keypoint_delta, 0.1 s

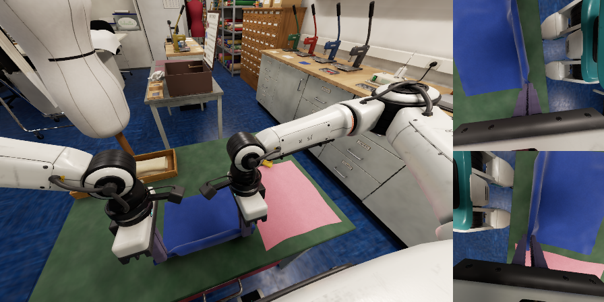R 51 451 162, 6 98 -19, -28 20 94, 11. L -161 439 97, 6 98 -20, 29 -21 -94, 2. Base. Head -17 43. Camera 1298, 0 68 73, 100 0 0

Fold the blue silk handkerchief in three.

R496508516500498496503498485 L496508516500499499503498490 B500500500
